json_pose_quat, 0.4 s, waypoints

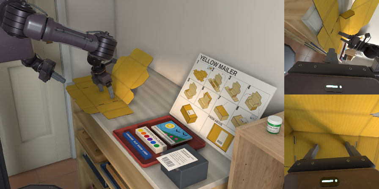R 468 8 17, 26 4 -96, 16 -99 0, 90. L 299 172 55, 61 -65 -45, 31 -33 89, 0. Base. Camera -123 -1415 748, 44 79 -44, 87 -49 0
{"right": {"position": [0.468, 0.008, 0.017], "rotation": [0.011, -0.988, -0.079, -0.134], "gripper": 0.090}, "left": {"position": [0.299, 0.172, 0.055], "rotation": [0.487, 0.792, 0.315, 0.191], "gripper": 0.000}, "base": [0.000, 0.000, 0.000]}

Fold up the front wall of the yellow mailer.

{"right": {"position": [0.467, 0.006, 0.008], "rotation": [0.010, -0.988, -0.080, -0.132]}, "left": {"position": [0.258, 0.139, 0.034], "rotation": [0.460, 0.761, 0.390, 0.236]}}
